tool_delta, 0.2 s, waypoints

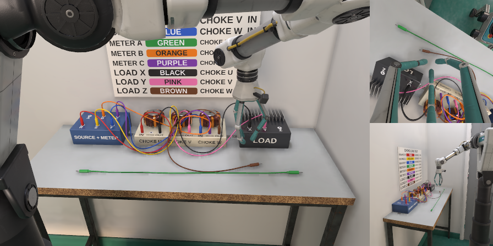R 184 505 775, 6 100 -1, -99 6 10, 25, tips 0 -19 200, 17 9 200, -17 10 199. Base. Camera 616, -2 50 87, 100 3 0

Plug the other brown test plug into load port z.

R501496526506498480500t500500500i501500500m500500500 B500500500
